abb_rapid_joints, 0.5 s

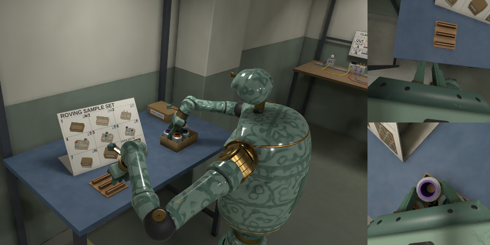R joints 59 54 -55 89 -129 75 -26, 587 -317 75, 41 26 -87, 53 -85 0, 62. L joints 52 66 -40 122 -142 93 -1, 490 298 167, 47 -17 -87, -34 -94 0, 18. Torso joints 337. Base. Camera -125 1135 937, 36 -83 -44, -90 -43 9
T_ROB_R: MoveAbsJ [59.1,54.2,-54.9,88.9,-129.2,74.5,-26.0], vmax, fine, tool0;
T_ROB_R: g_MoveTo 62.3;
T_ROB_L: MoveAbsJ [51.8,65.9,-40.2,121.9,-141.9,93.3,-1.4], vmax, fine, tool0;
T_ROB_L: g_MoveTo 17.9;
Set_torso [337.2];
Set_base [0.0,0.0,0.0];

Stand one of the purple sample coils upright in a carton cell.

T_ROB_R: MoveAbsJ [61.5,55.3,-54.9,90.6,-129.0,77.6,-25.9], vmax, fine, tool0;
Set_base [-0.2,0.0,0.0];
